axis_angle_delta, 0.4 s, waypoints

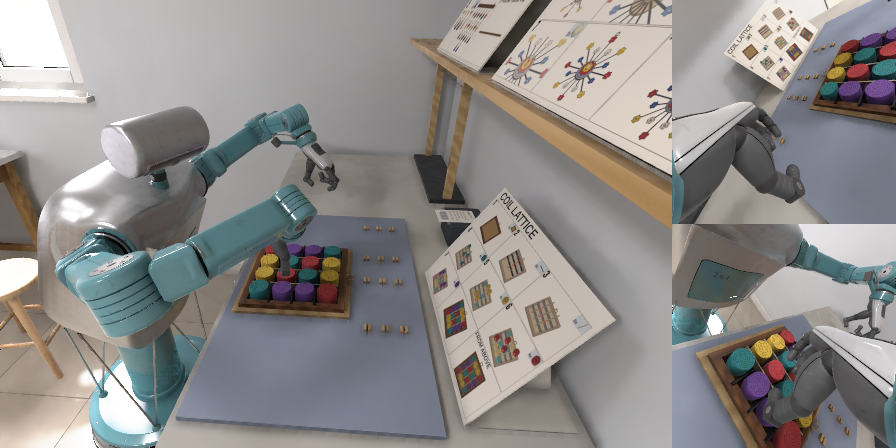R 507 -124 117, 0 0 -100, -39 92 0, 33, tips 16 14 109, 15 80 110, 6 43 73. L 550 230 145, 0 0 -100, -89 45 0, 33, tips 15 -14 109, 15 -80 110, 6 -43 74. Base. Camera 690 -771 616, -8 86 -51, 100 10 1

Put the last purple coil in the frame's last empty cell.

right position: 1.5 -4.5 2.7; rotation: 0.00 0.00 -1.00 25.6; gripper: 3.3; thumb: 0.0 0.0 0.0; index: 0.0 0.0 0.0; middle: 0.0 0.0 0.1
left position: 0.0 0.0 0.0; gripper: 3.3; thumb: 0.0 0.0 0.0; index: 0.0 0.0 0.0; middle: 0.0 0.0 -0.1
